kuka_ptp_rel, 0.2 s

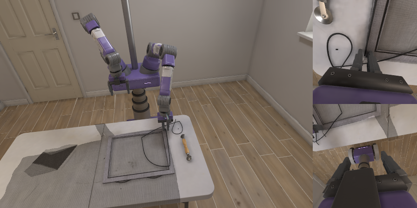R joints -18 27 0 109 -24 53 33, 421 -87 263, 0 0 -100, 0 -100 0, 94. L joints 5 65 0 79 -33 40 -161, 541 175 23, 0 0 -100, -4 -100 0, 18. Torso joints 226. Camera 1481 95 904, -81 3 -58, 9 99 -8

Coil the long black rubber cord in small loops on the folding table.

R: PTP_REL {A1 0.00, A2 0.06, A3 0.00, A4 -0.07, A5 0.00, A6 0.03, A7 0.00}
L: PTP_REL {A1 0.07, A2 0.20, A3 0.00, A4 -0.20, A5 0.00, A6 -0.02, A7 -0.07}
L: GRIP(0.0)
